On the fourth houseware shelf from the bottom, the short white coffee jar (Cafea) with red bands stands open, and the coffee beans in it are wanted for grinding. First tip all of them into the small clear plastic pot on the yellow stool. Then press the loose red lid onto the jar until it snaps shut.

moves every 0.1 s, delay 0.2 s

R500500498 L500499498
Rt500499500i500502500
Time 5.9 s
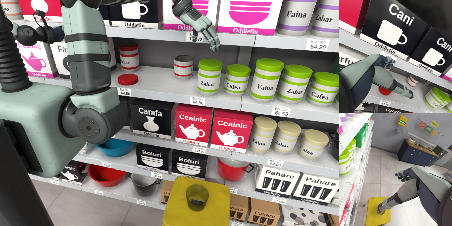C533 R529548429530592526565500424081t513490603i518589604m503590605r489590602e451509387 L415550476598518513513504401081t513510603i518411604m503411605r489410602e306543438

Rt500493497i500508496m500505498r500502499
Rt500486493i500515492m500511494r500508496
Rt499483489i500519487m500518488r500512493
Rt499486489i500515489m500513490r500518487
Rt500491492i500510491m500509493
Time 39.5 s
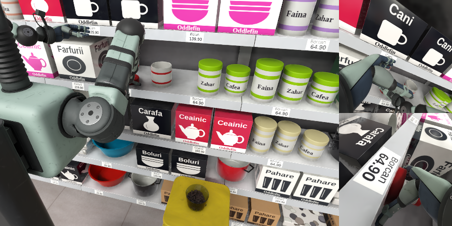C533 R448623514538557573413495550081t511469589i517610590m503610591r489611588e470540425 L415550476598518513513504401081t513510603i518411604m503411605r489410602e306543438

R501500499500500500500t502511508i500490508m500489508r500490508
R501500499t502510507i500489508m500503498r500489508
Rt503505504i500490506r500488507
Rt502504502i500495502m500497501r500496502
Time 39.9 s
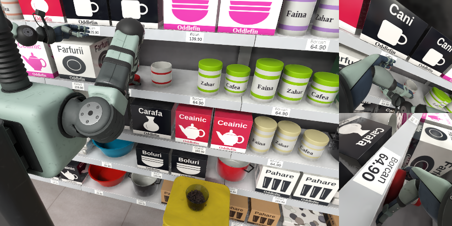C533 R448622514539557572413495550081t510474594i517602597m503603598r489602595e469540425 L415550476598517513513504401081t513510603i518411604m503411605r489410602e306543438

Rt502512506i500491503m500490505
Rt503522509i500488503m500487506
R501500499m500491503
R501498499t505523508i501483506m500489504r500498501
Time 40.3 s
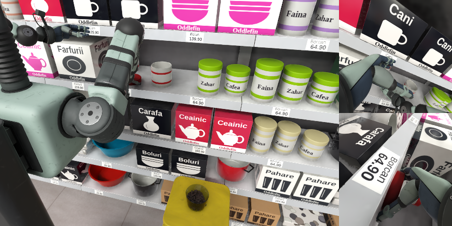C533 R448622514539557573413495550081t509478597i516597599m503600598r489596599e469540425 L415550476598517513513504401081t513510603i518411604m503411605r489410602e306543438

R501494499t505521506m500488504r500495503
R500489499t504521506i500482506e504496497
R500484499t502522505i499482505m499488503r500495503
R500482498t498522505m499489503
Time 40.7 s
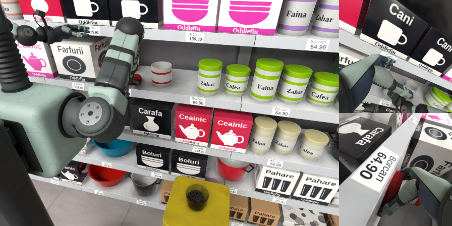C533 R448621514539557572413496550081t513483600i518595601m504597601r489593600e470539424 L415550476598518513513503401081t513510603i518411604m503411605r489410602e306543438

R500488497
R500495498t496523505i500484504
hold
hold
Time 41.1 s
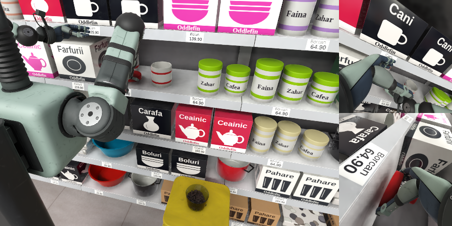C533 R448616514538557572413495550081t514483600i517594601m504596602r489590602e470536422 L415550476598517513513504401081t513510603i518411604m503411605r489410602e306543438

Rt496522505i500483505m500489503
hold
R501494497
R503486497501502500500
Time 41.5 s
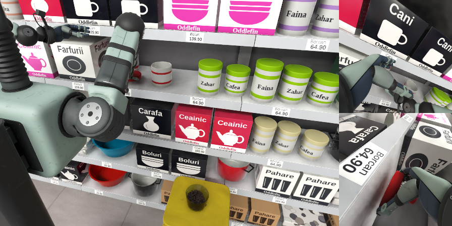C533 R448616514538557572413495550081t512483600i518594601m504596602r489590602e470536422 L415550477598518513513503401081t513510603i518411604m503411605r489410602e306543438

R506477496501504500500t497521505m500488502
R509468494501505499500
R513463491500506499500
R517460490501507499500
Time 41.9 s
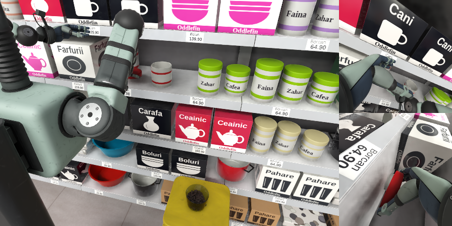C533 R450609514541557571415495553081t511483600i518594601m505596602r489590602e470530417 L415550476598518513513503401081t513510603i518411604m503411605r489410602e306543438

R522465490501507500500
R529471491501507500500
R536481492500506499500
R541490494501507499500e518498491
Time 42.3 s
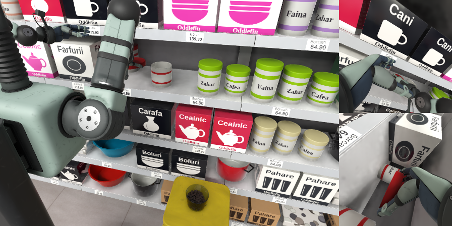C533 R458594510549555567421495561081t511483600i518594602m505596602r489590602e471522408 L415550476598517513513504401081t513510603i518411604m503411605r489410602e306543438

R542497496501507499500
R542504498501507499500
R538506500501506499500t498520504m499487502
R531506500501505499500
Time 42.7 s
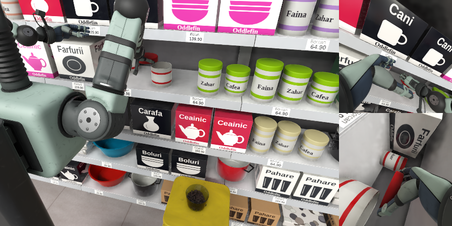C533 R475590508556554563428496569081t511483600i518594602m505596602r489590602e478522405 L416550476598518513513504401081t513510603i518411604m503411605r489410602e306543438

R521504499
R509501499500502500500
hold
hold
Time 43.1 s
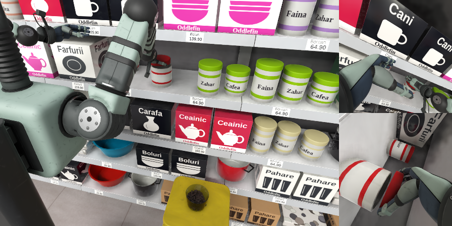C533 R487593508560553560432496573081t511483600i518594601m505596602r489590602e481523405 L416550476598518513513503401081t513510603i518411604m503411605r489410602e306543438

hold
hold
R501501497
R502503495t499518504m499486502
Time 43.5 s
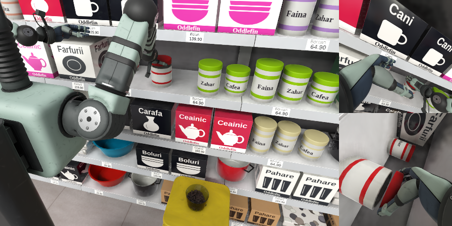C533 R487593508561553559432496574081t511484600i518594601m505596602r489590602e481523405 L415550476598518513513504401081t513510603i518411604m503411605r489410602e306543438

R502505495
R502506496
R501507497
R500507498
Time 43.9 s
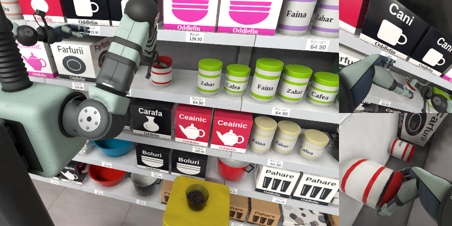C533 R488594508561553559432496574081t511483600i518594601m504596602r489590602e482524405 L416550476598518513513504401081t513510603i518411604m503411605r489410602e306543438

R500508498
R500510499
R501512499t501517504m500485503
R501513499
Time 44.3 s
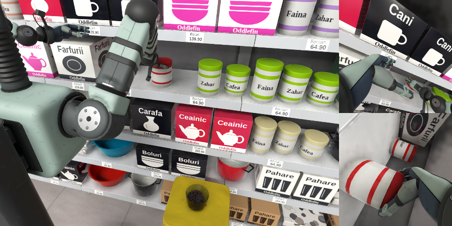C533 R488596507561553559432495574081t508484600i517594601m503596602r489590602e482525407 L415550476598517513513504401081t513510603i518411604m503411605r489410602e306543438

hold
Rt506516505i502484504r501499500
R502504499
R502497499
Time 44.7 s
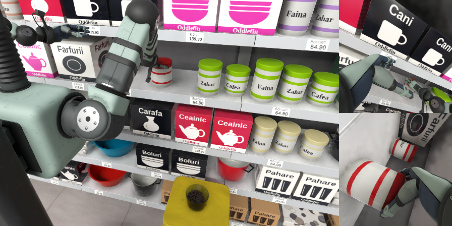C533 R487597507561552560432494573081t505484599i516594601m502596602r488590602e482525407 L415550476598517513513504401081t513510603i518411604m503411605r489410602e306543439

R502497499t507516505i501485504r501499501
R501499498t505517505r501501500
hold
R500500497
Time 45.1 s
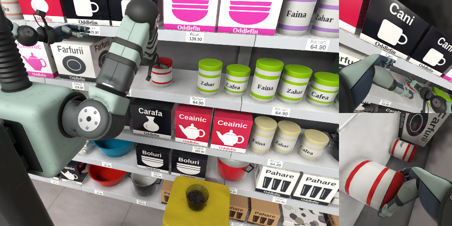C533 R488596508561553559432495573081t510482600i518593602m503595603r489589603e482524406 L416550477598518513513503401081t513510603i518411604m503411605r489410602e306543438

hold
hold
R500499499
hold
